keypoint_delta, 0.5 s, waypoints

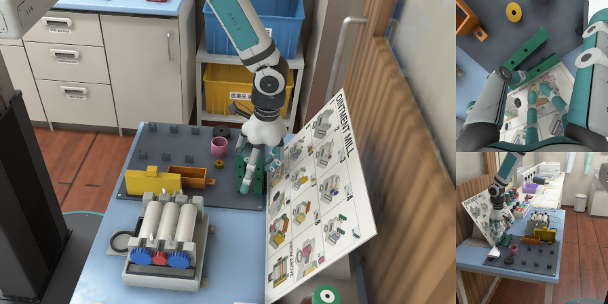R 107 708 769, 0 100 0, 100 0 -8, 30, tips 0 -23 147, 111 -36 131, 13 19 147, -14 19 147, -111 -36 131. Base. Camera 776, 2 66 75, 100 -4 0

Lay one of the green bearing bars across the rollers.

R500531501497500499506500498t500500499i502500498m500500500r500500500l498499498
